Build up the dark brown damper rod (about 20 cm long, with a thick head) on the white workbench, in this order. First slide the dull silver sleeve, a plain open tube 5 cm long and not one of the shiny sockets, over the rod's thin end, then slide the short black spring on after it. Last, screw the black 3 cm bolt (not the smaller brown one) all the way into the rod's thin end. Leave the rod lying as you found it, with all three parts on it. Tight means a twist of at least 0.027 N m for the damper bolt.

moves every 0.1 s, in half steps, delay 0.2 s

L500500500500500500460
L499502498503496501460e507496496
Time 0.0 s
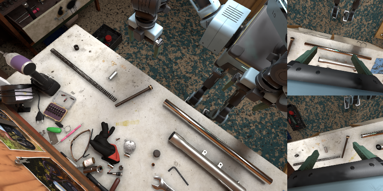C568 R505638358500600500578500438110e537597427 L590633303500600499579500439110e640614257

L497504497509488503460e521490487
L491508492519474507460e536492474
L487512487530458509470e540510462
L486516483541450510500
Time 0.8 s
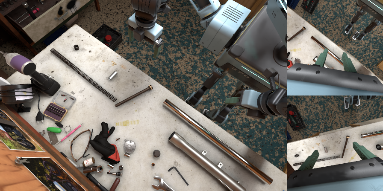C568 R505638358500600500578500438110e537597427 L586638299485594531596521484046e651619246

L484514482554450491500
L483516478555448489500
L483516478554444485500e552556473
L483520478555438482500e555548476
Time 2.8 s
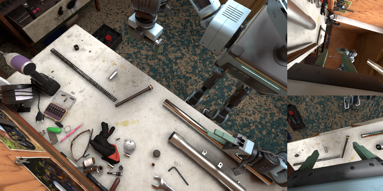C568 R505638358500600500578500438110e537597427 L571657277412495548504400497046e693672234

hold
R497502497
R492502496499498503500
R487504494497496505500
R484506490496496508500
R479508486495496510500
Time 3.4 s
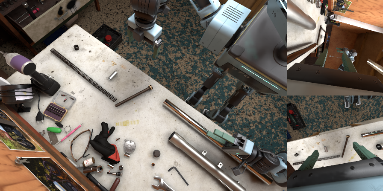C568 R504639357499600500579501439110e537597427 L571657277412495548505400498046e693672234

R474510483495494512500
R469510481494492514500
R466510479492490515500
R461510477493488517500
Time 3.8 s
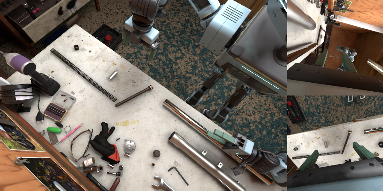C568 R499641354491600496581505442110e535597426 L571657277412495548505400498046e693671234

R456510474492486521500
R454508469493484523500 L500500500
R452508467491482526500
R447506465492480528500
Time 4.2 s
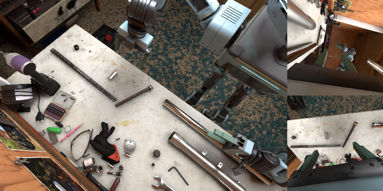C568 R490643349478597489585514449110e534599425 L571657277412495548505400498046e693671234

R446504463492478528500
R445500459491476532500e486518494
R446498456492474534500e484522497
R448496456493472536500e484520495
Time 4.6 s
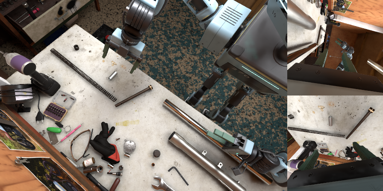C568 R478644340461589478588529462110e531601423 L571657277412495548505400498046e693671234

R449492453493470538500e486518496
R452490450494466542500e486520494
R458486446495464544500e486522494
R463482445496462545500e486522496
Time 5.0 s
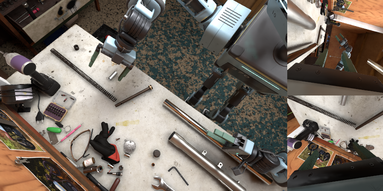C568 R467643330444575463583552480110e528605422 L571657277412495548505400498046e693671234

R470478447496462547500e487522498
R477472449497462549500e485526500
R485466452497460549500e486530502
R489460459495460550500
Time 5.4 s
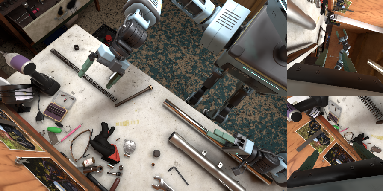C568 R460639318435552444563578500110e525610420 L571657277412495548505400498046e693671234

R494452468492464553500
R500446479490466554500
R503442491489466552500
R508442499490466554500
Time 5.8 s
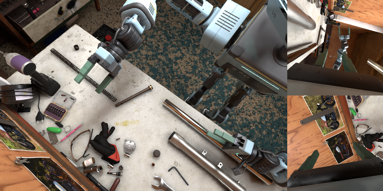C568 R458629310440524424526596510110e522616422 L571657277412495548505400498046e693671234

R515448508492468555500
R522458516494470554500
R525466526494470554500
R524480536498472551500e502542525
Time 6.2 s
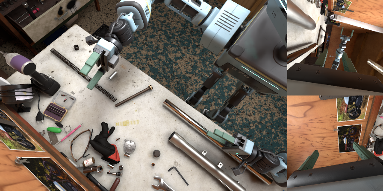C568 R460617310457497410483598505110e522623426 L571657277412495548505400498046e693671234

R515498552500476544500e505548530
R499518563500484527500e507546529
R486528561499490509500e508540525
R480532550499494496500e506538517
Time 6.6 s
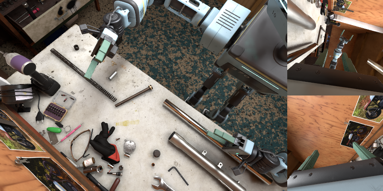C568 R464615320478484404450586497110e522632432 L571657277412495548505400498046e693671234

R481538540499496492500e504534513 Le502500499
R484544530501494489500
R488546523500492487500
R492550515502490487500e497540499 Le501500502
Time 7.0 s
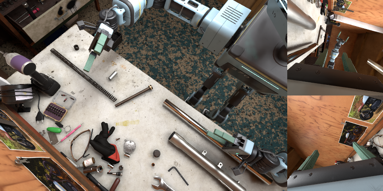C568 R460623330483484403452587494110e524641437 L571657277412495548505400498046e693671234

R500554506504490486500e498540494
R504552494504488486500e491538486
R508556487506486487500e493538483
R512552479508484487500e488532476
